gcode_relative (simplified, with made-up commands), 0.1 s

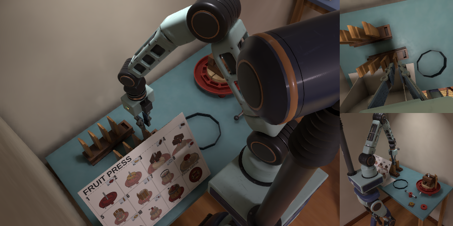R 444 146 956, 0 0 -100, 9 -100 1, 13. Base. Camera -132 437 1919, 47 -33 -82, -65 -75 -7

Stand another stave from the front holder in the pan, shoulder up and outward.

G4 P0
